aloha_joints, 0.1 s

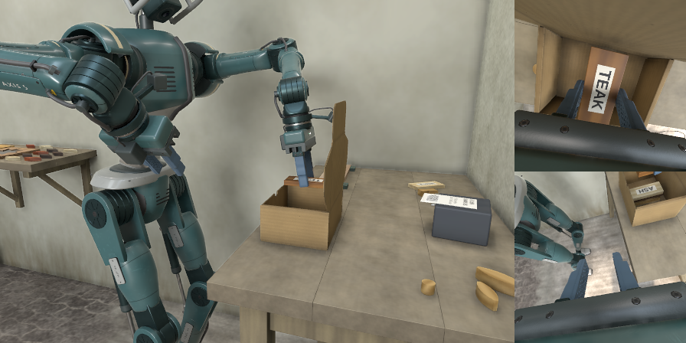R joints 74 93 -83 107 135 -76 -90, 337 -341 201, -4 71 -70, 100 6 1, 38. L joints 98 0 -114 75 -86 67 -103, 512 -44 124, 18 1 -98, 6 -100 0, 48. Torso joints 467. Base. Camera 747 -858 346, -40 89 -23, 91 41 -1
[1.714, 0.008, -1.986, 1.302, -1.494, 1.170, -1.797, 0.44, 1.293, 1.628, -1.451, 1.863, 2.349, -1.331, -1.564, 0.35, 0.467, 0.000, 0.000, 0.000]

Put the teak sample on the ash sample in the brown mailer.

[1.680, -0.004, -2.006, 1.293, -1.520, 1.143, -1.781, 0.35, 1.293, 1.627, -1.451, 1.861, 2.349, -1.331, -1.564, 0.35, 0.467, 0.000, 0.000, 0.000]
